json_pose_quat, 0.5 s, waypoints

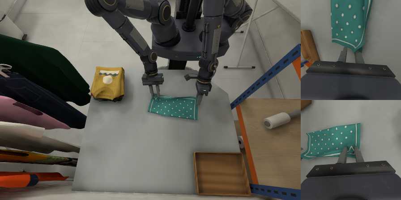R 416 -204 28, 58 18 -79, -8 -96 -28, 24. L 451 33 30, 50 -4 -87, -86 8 -50, 24. Base. Camera 817 -208 817, -42 -3 -91, -3 100 -2
{"right": {"position": [0.416, -0.204, 0.028], "rotation": [0.121, -0.944, 0.082, -0.297], "gripper": 0.024}, "left": {"position": [0.451, 0.033, 0.030], "rotation": [0.175, -0.653, 0.712, -0.189], "gripper": 0.024}, "base": [0.000, 0.000, 0.000]}

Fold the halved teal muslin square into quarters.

{"right": {"position": [0.405, -0.203, 0.037]}, "left": {"position": [0.441, 0.035, 0.040], "rotation": [0.175, -0.653, 0.713, -0.188]}}
